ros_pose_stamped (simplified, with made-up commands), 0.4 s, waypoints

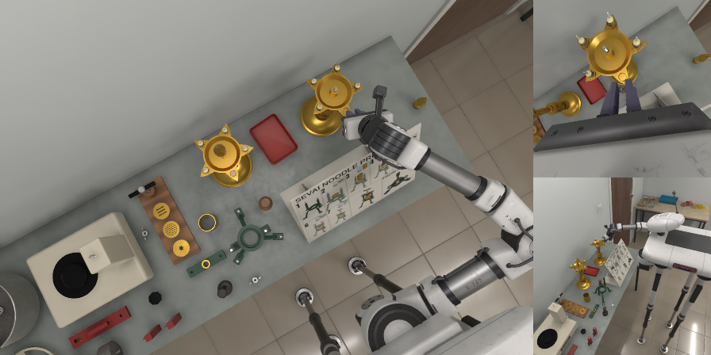R 709 -215 1093, 49 -14 -86, -32 -95 -3, 13. Base. Camera 590 113 2056, 9 -5 -99, -50 -87 0
pose: {position: {x: 0.7088, y: -0.2147, z: 1.0933}, orientation: {x: 0.950, y: -0.162, z: 0.264, w: 0.028}}
gripper: {position: 0.0126}
base: {forward: 0.0000, left: 0.0000, turn_left: 0.000}

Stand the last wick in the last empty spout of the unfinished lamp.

pose: {position: {x: 0.7204, y: -0.2163, z: 1.0853}, orientation: {x: 0.951, y: -0.162, z: 0.264, w: 0.028}}
gripper: {position: 0.0096}
base: {forward: -0.0002, left: -0.0008, turn_left: 0.000}
